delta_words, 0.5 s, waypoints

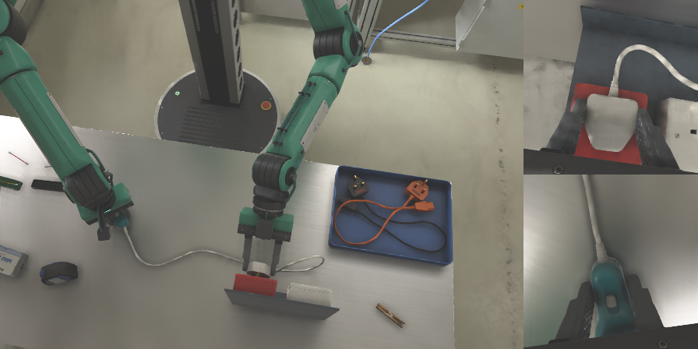R -368 1001 331, -1 100 0, -89 -1 -46, 34. L -9 893 182, -15 55 -82, 98 0 -18, 48. Camera 1876, 0 91 41, 100 1 0

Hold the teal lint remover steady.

R right 0 tipaway 0 close 34 L left 4 up 1 near 18 tipaway 0 close 9
